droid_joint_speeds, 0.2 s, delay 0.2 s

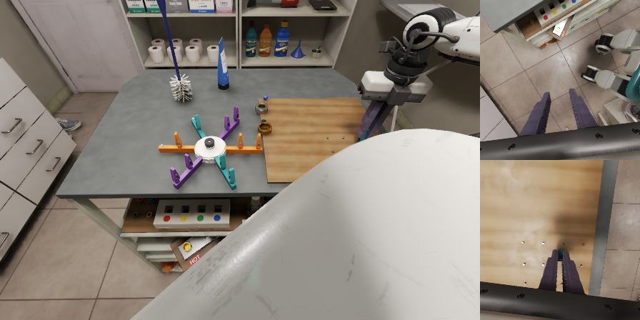R joints 79 117 -86 106 -87 84 -143, 217 -602 49, 0 0 -100, -74 -67 0, 10. L joints 101 48 -78 120 107 -103 14, 359 180 177, 0 0 -100, -88 -48 0, 40. Torso joints 371. Base. Head -42 50. Camera 127 -52 456, 47 -43 -77, -67 -74 0

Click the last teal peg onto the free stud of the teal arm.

[-0.06, -0.46, 0.37, 0.13, 0.02, 0.25, 0.37, 1.00, 0.00, 0.00, 0.00, -0.01, 0.00, 0.00, 0.00, 0.69, 0.000, 0.000, 0.000, 0.00, 0.00, 0.00]
